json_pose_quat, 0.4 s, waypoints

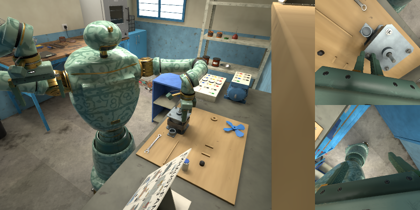R 318 -278 316, 0 0 -100, 0 -100 0, 110. L 456 269 118, 0 0 -100, -82 58 0, 17. Base. Camera 946 -193 633, -71 44 -56, 51 86 3
{"right": {"position": [0.318, -0.278, 0.316], "rotation": [0.000, -1.000, 0.000, 0.001], "gripper": 0.110}, "left": {"position": [0.456, 0.269, 0.118], "rotation": [0.000, -0.460, 0.888, 0.002], "gripper": 0.017}, "base": [0.000, 0.000, 0.000]}

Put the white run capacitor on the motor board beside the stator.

{"left": {"position": [0.457, 0.268, 0.135], "rotation": [0.000, -0.464, 0.886, 0.002]}}
